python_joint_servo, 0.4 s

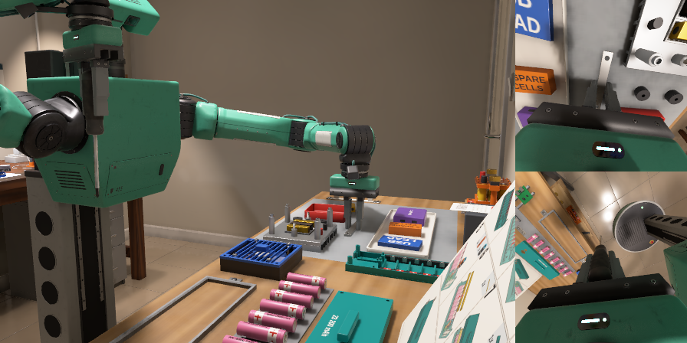R joints 156 71 -116 130 -50 106 -12, 333 -327 304, -1 0 -100, -95 32 1, 29. L joints 78 39 -81 93 81 -92 -35, 627 195 13, 1 0 -100, -100 -1 -1, 15. Torso joints 552. Base. Camera 877 -852 309, -43 89 -15, 90 44 -1
right.servo_j([2.716, 1.237, -2.020, 2.265, -0.881, 1.849, -0.208])
right.gripper.move(0.029)
left.servo_j([1.368, 0.673, -1.407, 1.632, 1.411, -1.608, -0.619])
left.gripper.move(0.015)
torso.move(0.552)
base.move(0.000, 0.000, 0.000)

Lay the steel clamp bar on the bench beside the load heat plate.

right.servo_j([2.716, 1.236, -2.020, 2.264, -0.880, 1.849, -0.209])
right.gripper.move(0.000)
left.servo_j([1.366, 0.673, -1.408, 1.633, 1.410, -1.607, -0.618])
left.gripper.move(0.026)
